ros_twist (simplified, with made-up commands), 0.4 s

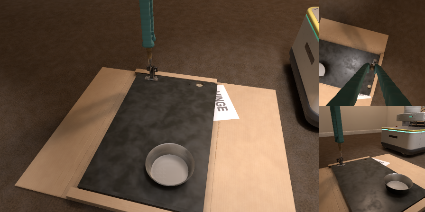R 947 105 239, 0 0 -100, 14 -99 0, 22. Camera 691 913 681, 19 -70 -69, -97 -24 -2

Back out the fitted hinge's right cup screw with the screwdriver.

twist: {linear: {x: 0.013, y: 0.001, z: -0.001}, angular: {x: 0.00, y: 0.00, z: -1.53}}
gripper: {position: 0.013}
